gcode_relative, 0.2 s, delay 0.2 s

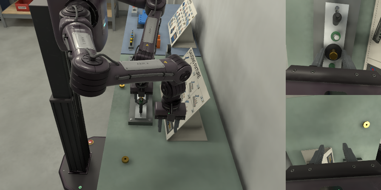R 411 -369 1043, 0 0 -100, -100 0 0, 50. L 304 -51 912, 0 18 -98, 100 -1 0, 44. Base. Camera 308 -1025 1754, 0 77 -64, 100 2 3

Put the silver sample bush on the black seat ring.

T2 G91 G1 X0.2 Y-0.3 Z1.2 A0.0 B0.0 C0.0 S57.8
